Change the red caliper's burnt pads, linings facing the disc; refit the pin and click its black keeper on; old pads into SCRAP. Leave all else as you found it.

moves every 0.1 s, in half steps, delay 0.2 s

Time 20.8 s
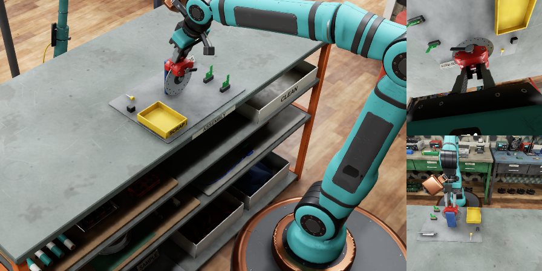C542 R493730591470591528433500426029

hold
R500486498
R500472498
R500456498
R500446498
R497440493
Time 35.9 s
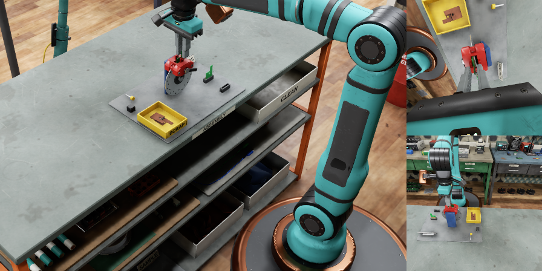C542 R496727591500600501425500566015

hold
R500484500
R500468500
R503452503
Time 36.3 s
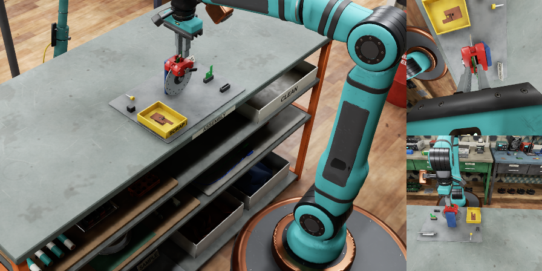C542 R496727591500600501425500566015

R512446509500500500504
R531458526
R551474545
R570492563
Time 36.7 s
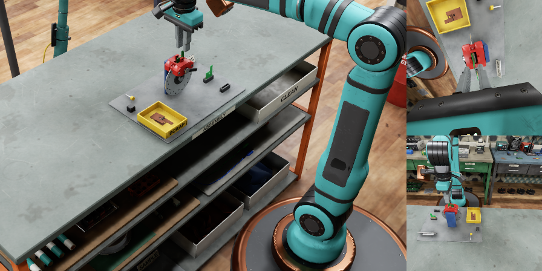C542 R497721592500600501425500566019

R582504574
R582516574
R577528567
R565544556
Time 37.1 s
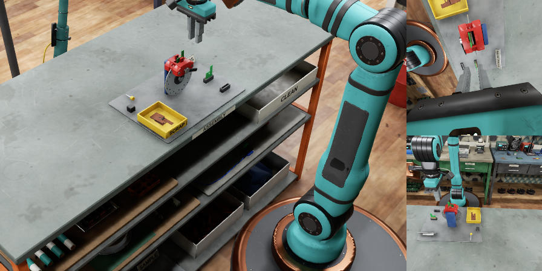C542 R507719601500600500425500566019

R553560547
R540578534
R528592523
R518598512
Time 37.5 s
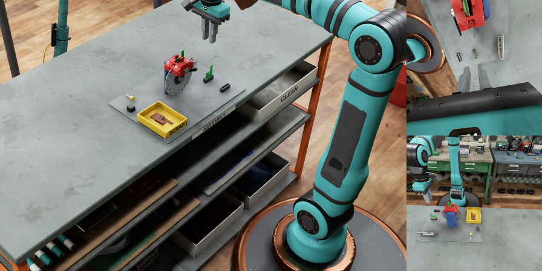C542 R516727610500600500425500566019

R509596504
R504580501
R502560498
R502536498
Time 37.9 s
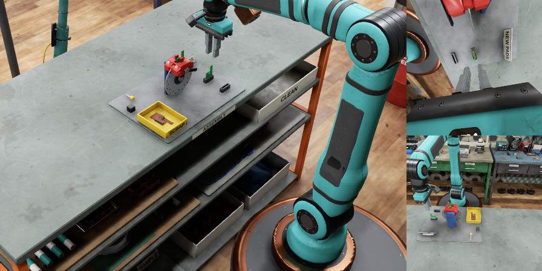C542 R519742613500600500425500566019

hold
hold
hold
hold
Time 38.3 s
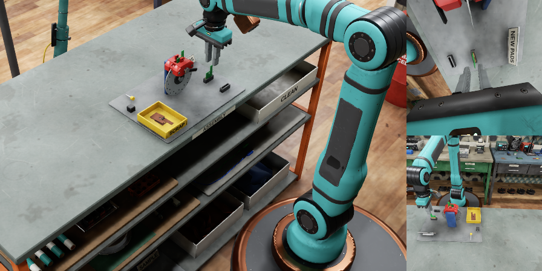C542 R519748613500600501425500566019

R500506500
R500516500
R500524500
R500528500500502502500
R500526500
